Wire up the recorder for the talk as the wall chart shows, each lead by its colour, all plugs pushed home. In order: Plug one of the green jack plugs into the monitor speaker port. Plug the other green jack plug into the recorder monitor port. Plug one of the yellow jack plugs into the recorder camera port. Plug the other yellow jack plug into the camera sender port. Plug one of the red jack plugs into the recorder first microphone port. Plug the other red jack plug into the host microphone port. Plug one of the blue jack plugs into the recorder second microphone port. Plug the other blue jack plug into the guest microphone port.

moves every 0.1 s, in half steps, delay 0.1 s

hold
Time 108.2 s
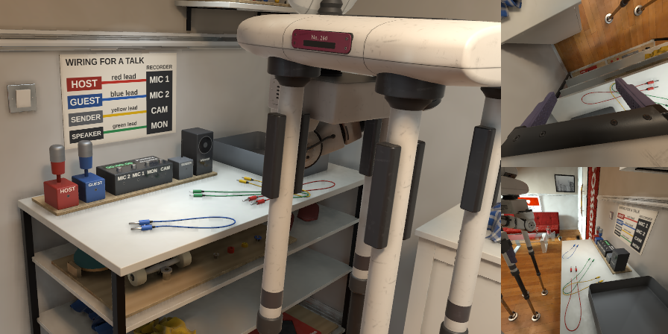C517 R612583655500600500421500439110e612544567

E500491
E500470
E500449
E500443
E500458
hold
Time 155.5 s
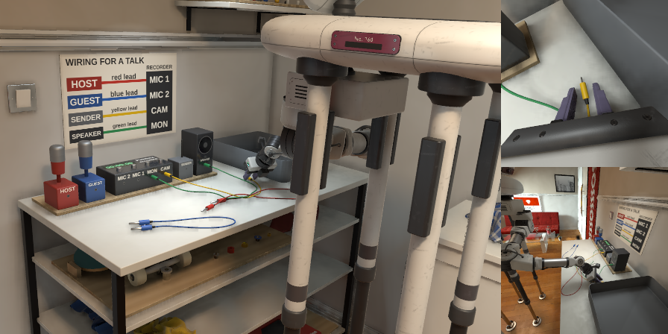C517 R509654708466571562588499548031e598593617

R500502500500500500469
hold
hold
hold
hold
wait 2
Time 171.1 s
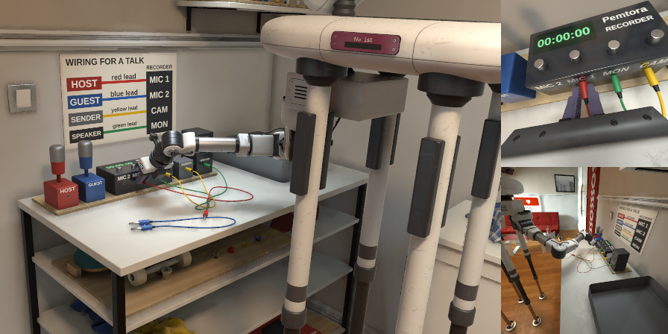C517 R416643651449570549569500573014e535602636

hold
hold
hold
hold
hold
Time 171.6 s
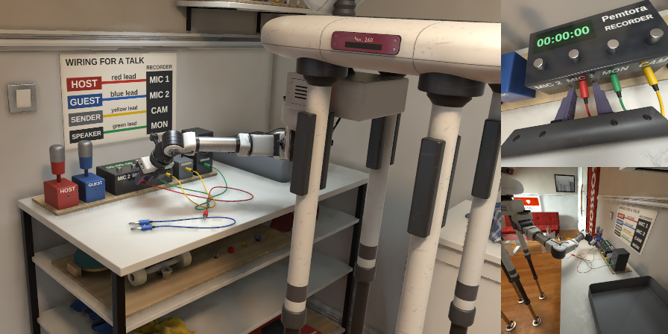C517 R416643651449571548569500573032e535602636

hold
R505492496
R512480488
R520468482502496501500
R527460475502486501500
R527464472500474500500
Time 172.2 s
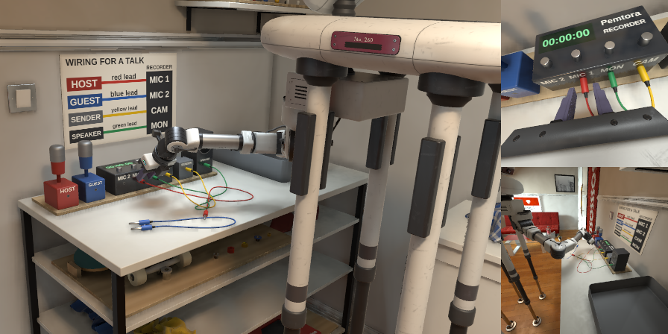C517 R420637648447570547566500575032e539600637

R520476475498462499500
R513486480500452500500e556468504
R512494481500446500500e553464502
R513498482500444500500e549468500
R515498483500442500500
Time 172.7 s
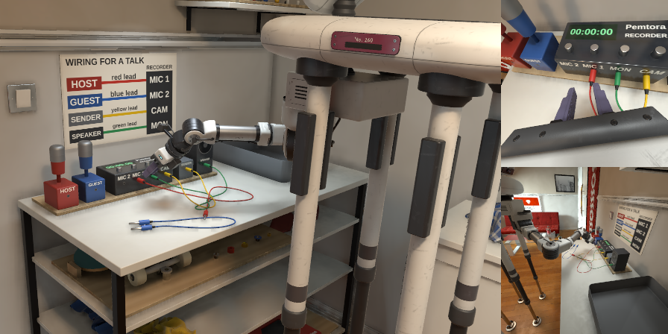C517 R424634642433571521529499596032e553593638

R520500482500442500500
R528502477498444499500
R536504475498444499500
R542506474499444502500
R546508474499444502500
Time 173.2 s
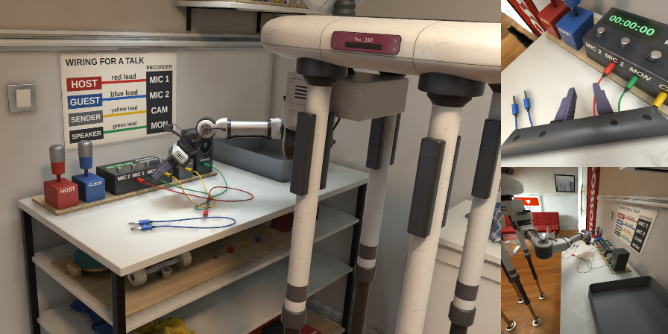C517 R432634636431571485479500598032e562590636

R549510474500442500500
R550508472500442500500
R550508472500442500500
R552510473500442500500
R553510474500442500500
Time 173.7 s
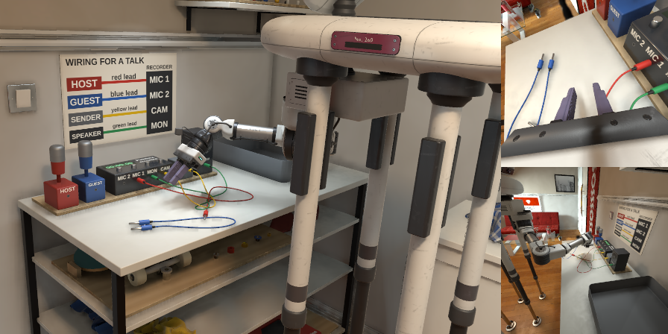C517 R445636629447571453434500575032e563598634

R555510475500442500500
R557510476501444498500
R562514475501444498500
R570516475501442498500
R574516475501444498500
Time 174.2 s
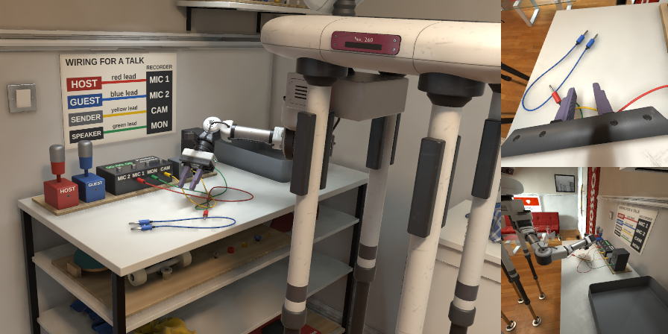C517 R460639622476571434406499533032e561599635

R573514477501448498500
R561514481499456497500
R545510488499468497500
R526506492501480498500
hold
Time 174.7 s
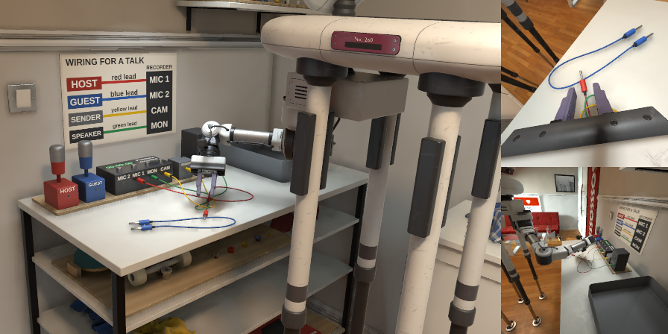C517 R474642617500571429400500500032e561599635

hold
hold
R502520485
R504540470500498500500
R505548465
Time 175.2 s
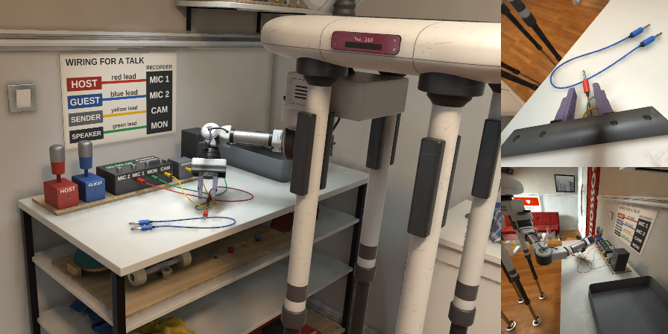C517 R474646614501571429400500499032e561601634

R502546473500498500500
R502538485
R501528494
R500516500
R499508502
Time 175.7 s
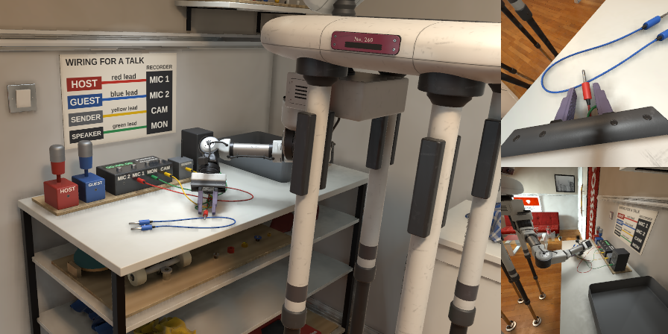C517 R475654611502571429400500498032e561606633

hold
hold
R499504502500500500468
hold
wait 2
R498504499
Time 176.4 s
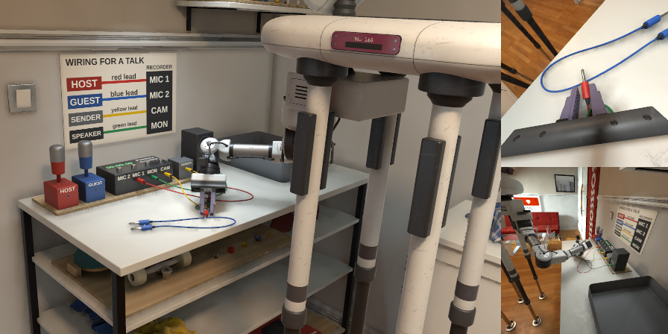C517 R475654611502570429400500498014e561606633

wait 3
R498488499
R497470498502502501500
R487452494502512501500
R471446489500524500500
R443458482498538499500
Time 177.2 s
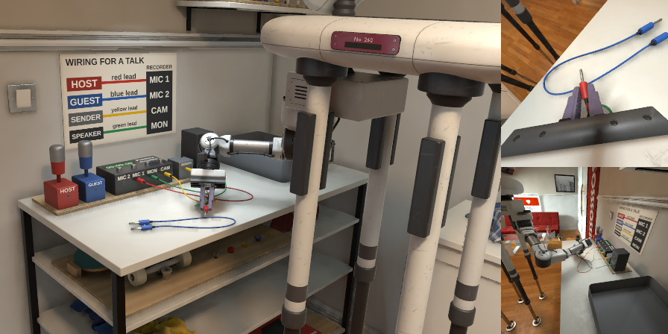C517 R473648610498571430400500503014e562603633

R417474475498550499500
R396488467500556500500
R384494464500558500500
R379496461499558502500
R380496462501558503500
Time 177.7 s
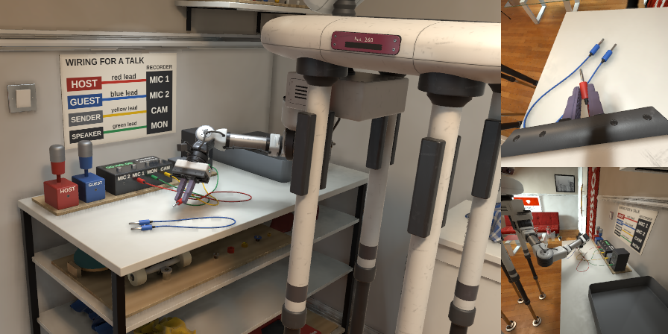C517 R448643603468571438412501547014e556604634

R389498467501560503500
R399498473502560501500
R414498483500560500500
R426498487500558500500e454476509
R435498491500558500500e453492504
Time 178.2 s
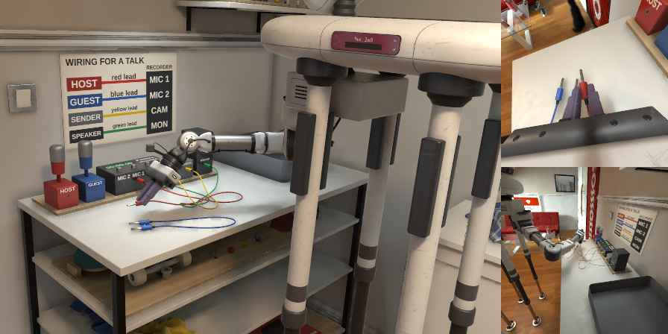C517 R422642596441572463447501585014e544598638

R437498492502558501500e447512498
R439496493502558501500e434528490
R440498494502560501500e426542483
R441498497502560501500e416544476
R443498498502560501500e408542470
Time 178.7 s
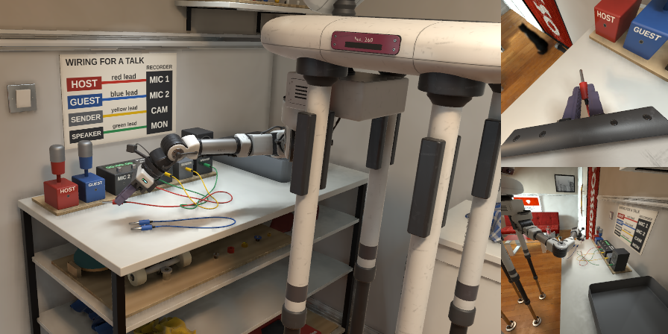C517 R405641594430571501501500600014e526605635

R444498499502560501500e400530464
R445498497502560501500
R447498495502560501500
R447500495501558498500
R448506501501552498500e399486450
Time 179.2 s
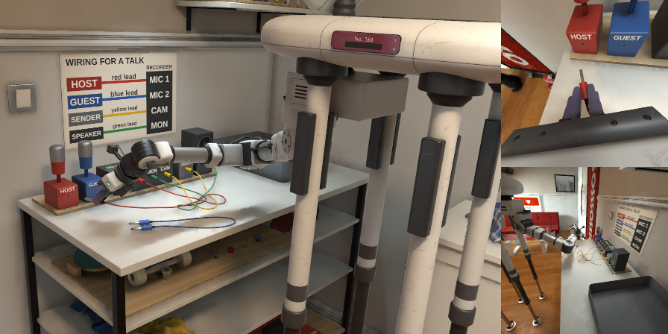C517 R392640593437571533546500589014e499610624

R452512506501542498500e416468460
R462512512502528501500e442460476
R473512514502514501500e466460491
R487508510e487474499
hold
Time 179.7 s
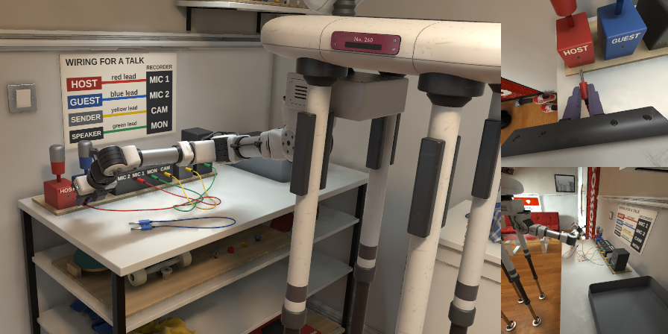C517 R382643596449570549569499573014e486601619

hold
hold
R490498508500502500500
R479498515
R477498519
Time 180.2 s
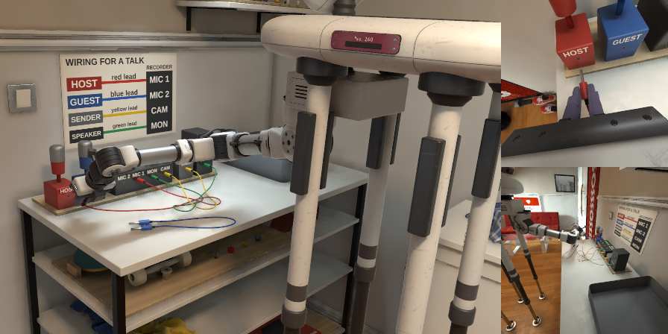C517 R380643597449571549569500572014e485601618

R481500516
R485500512
R489500510
R491500506
R494500506
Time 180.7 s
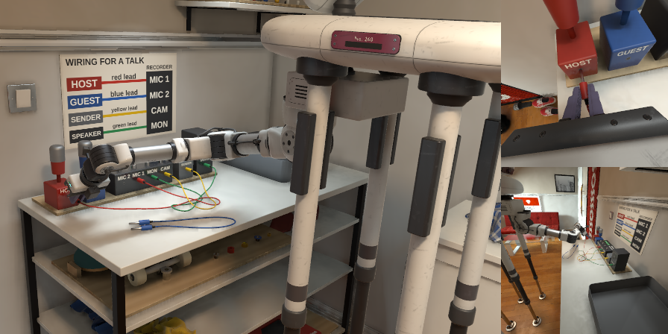C517 R376643601449571549569500572014e484600617

hold
R499500502
hold
hold
R490502508
R481502519
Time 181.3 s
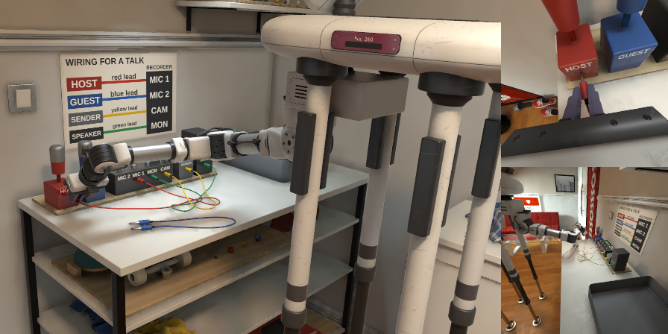C517 R376643601449571549569500572014e484600617

R476502523
R474500526
R475502525502500504500
R474502526
R481502519504500505500
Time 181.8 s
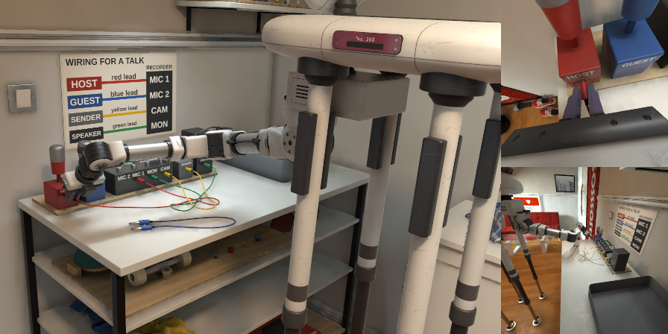C517 R372643605450571549569499572014e482599616

hold
hold
R497502505501500503500
R503502499
R506500499
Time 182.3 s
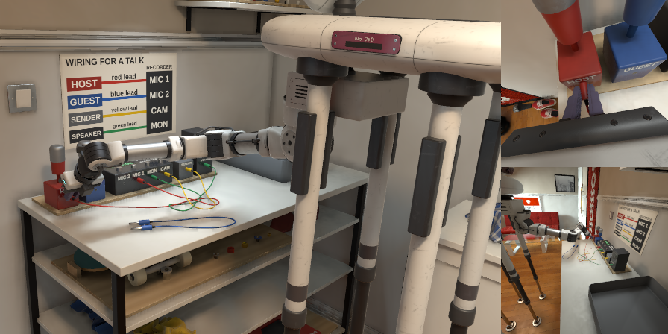C517 R371643605449571549569500572014e482600616

hold
hold
R503500499501502498518
hold
hold
hold
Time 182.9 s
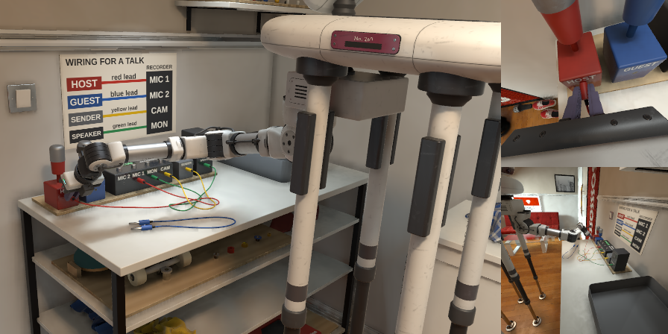C517 R371643605449571549569500572021e482600616

R503500499500500500500
hold
R501498498
R507488493
R518474485500498500500
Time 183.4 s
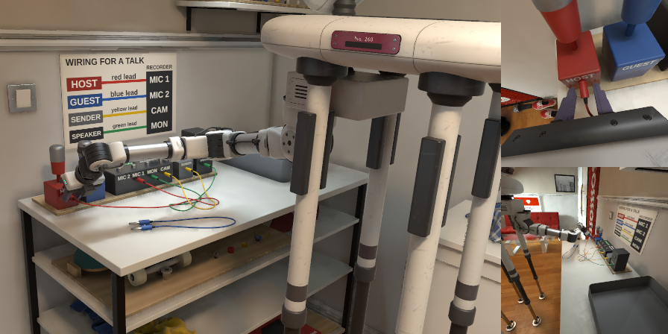C517 R372643605449571549569500572032e482599616

R536460475500490500500
R554454470500480500500
R570464470500468500500
R581478475500456500500
R591496478498448499500
